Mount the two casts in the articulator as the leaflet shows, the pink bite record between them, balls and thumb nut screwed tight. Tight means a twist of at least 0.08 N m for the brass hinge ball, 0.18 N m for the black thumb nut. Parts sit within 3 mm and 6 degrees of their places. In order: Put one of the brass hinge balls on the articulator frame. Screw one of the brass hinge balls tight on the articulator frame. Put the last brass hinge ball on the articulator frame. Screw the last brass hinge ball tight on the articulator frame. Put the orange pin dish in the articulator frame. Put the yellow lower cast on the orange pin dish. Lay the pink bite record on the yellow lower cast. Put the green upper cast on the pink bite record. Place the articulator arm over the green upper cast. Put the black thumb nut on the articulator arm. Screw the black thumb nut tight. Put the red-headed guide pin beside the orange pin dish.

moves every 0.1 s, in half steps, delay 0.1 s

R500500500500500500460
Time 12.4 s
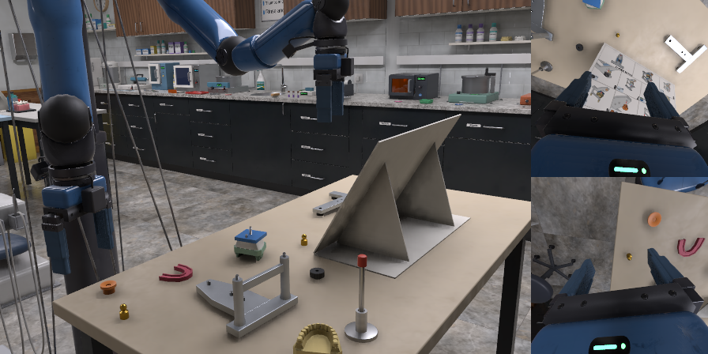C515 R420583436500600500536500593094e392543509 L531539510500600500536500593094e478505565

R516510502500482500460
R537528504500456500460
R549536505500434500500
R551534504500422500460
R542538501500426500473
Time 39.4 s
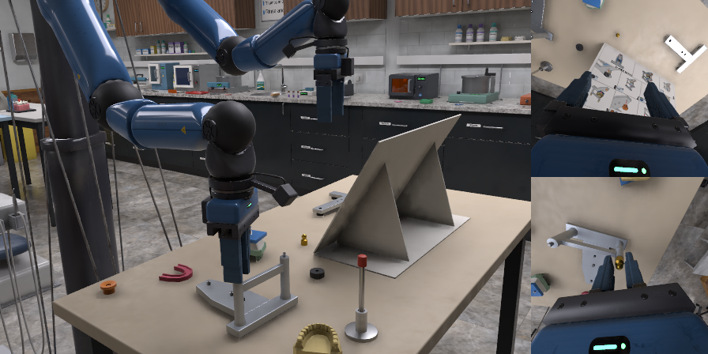C515 R484587423500600500481500402023e427525479 L531539510500600500536500593094e478505565

R500498500500382500500
R498498501500382500500
R500498500500382500500
R500500500500382500500
R500500500500382500500
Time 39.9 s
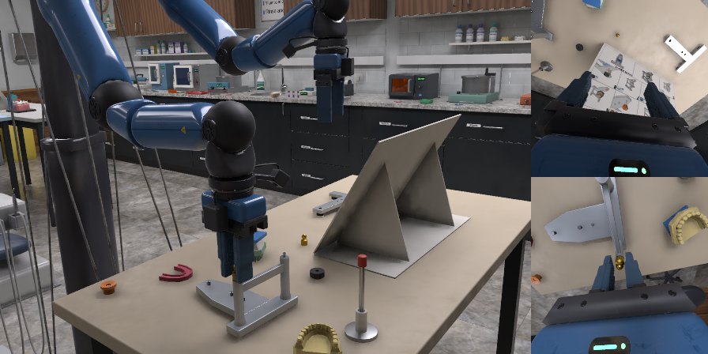C515 R484587423500600500580500441023e427525479 L531539510500600500536500593094e478505565

R498500501501382502500
R500498500501384502500
R500498500500384500500
R500498500500382500500
R498500501500382500500
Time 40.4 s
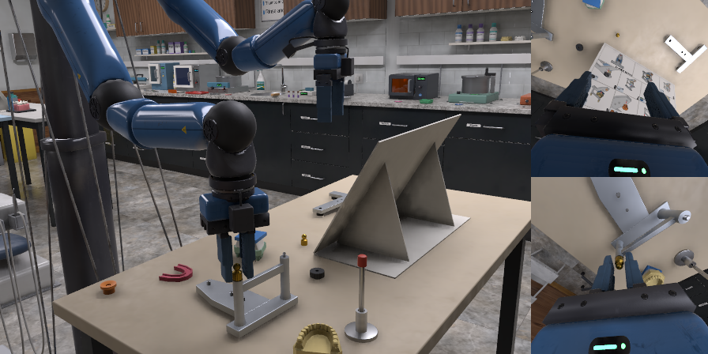C515 R484587423500600500589500546023e427525479 L531539510500600500536500593094e478505565

R500500500500382500500
R500500500500382500500
R500498500500382500500
R498498501500382500500
R498500501500382500500
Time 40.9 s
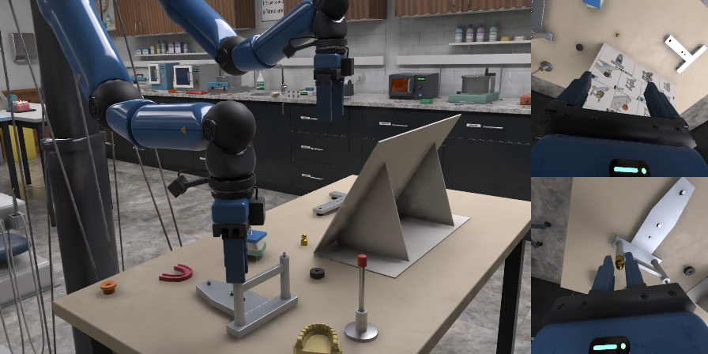C515 R484587423500600500496500600023e427525479 L531539510500600500536500593094e478505565

R500500500500382500500
R500498500500382500500
R501498502500390500477
R501500502500430500500
R500500500500470500500
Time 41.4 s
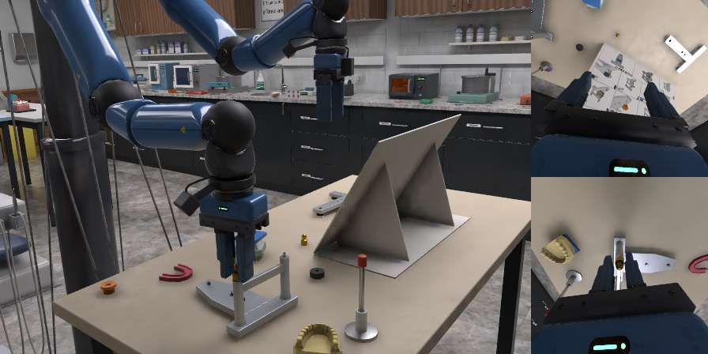C515 R484587423500600500409500542023e427525479 L531539510500600500536500593094e478505565

R498498501500490500500
hold
hold
R500498500
hold
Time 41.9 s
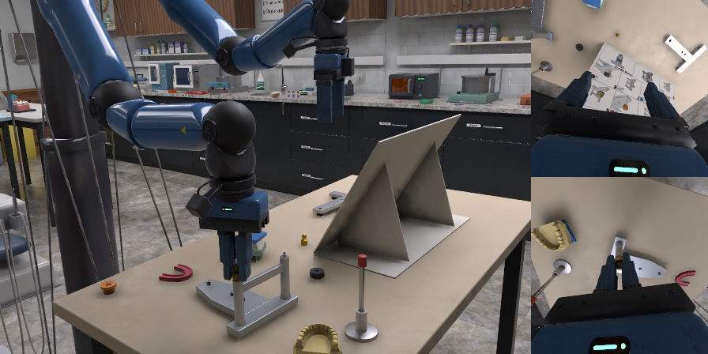C515 R484587423500600500404500529014e427525479 L531539510500600500536500593094e478505565

hold
hold
R500500500500546500500
R500500500498592501500
R498500501498606501500
R498500501500606500500
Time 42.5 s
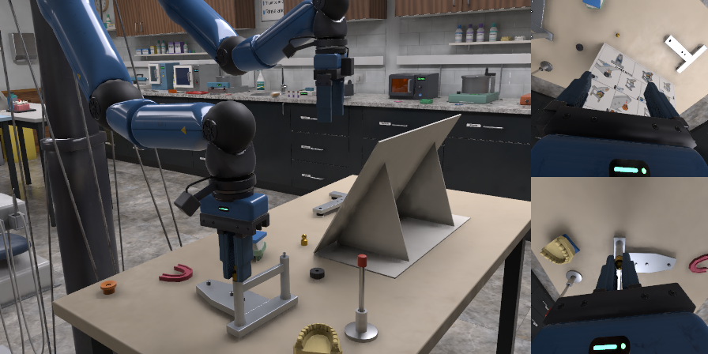C515 R484587423500600500420500559014e427525479 L531539510500600500536500593094e478505565

R498500501500608500500
R498500501500608500500
R498500501500608500500
R498500501500608500500
R498500501500608500500
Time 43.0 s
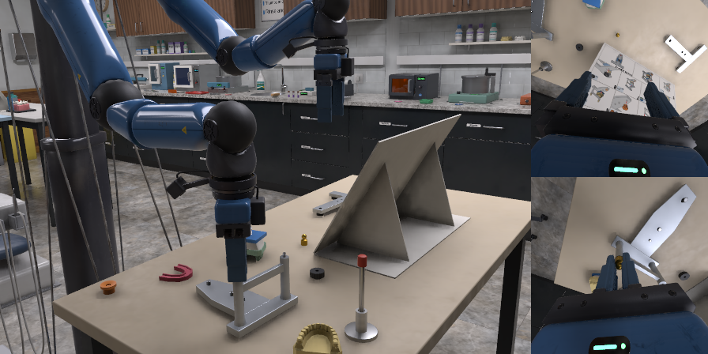C515 R484587423500600500519500598014e427525479 L531539510500600500536500593094e478505565

R498500501500608500500
R498500501500608500500
R498500501500608500500
R498500501498608501500
R498500501498608501500
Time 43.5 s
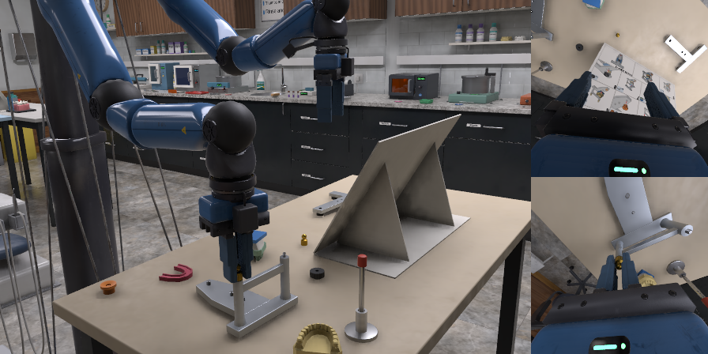C515 R484587423500600500590500543014e427525479 L531539510500600500536500593094e478505565

R498500501500608500500
R498500501500608500500
R498500501500608500500
R499500503500608500500
R499500503500608500500
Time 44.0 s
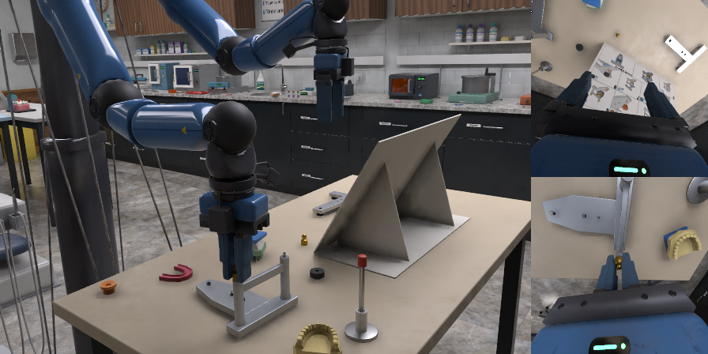C515 R484587423500600500584500445014e427525479 L531539510500600500536500593094e478505565

R499500503500608500500
R500500500500608500500
R500500500500608500500
R500500500500606500500
R500500500500600500514
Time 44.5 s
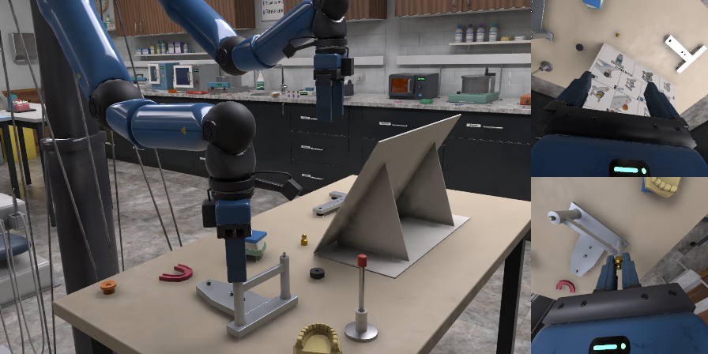C515 R484587423500600501486501401014e427525479 L531539510500600500536500593094e478505565

R500500500498566501509
R500500500498530501500
R500500500500510500500
hold
hold
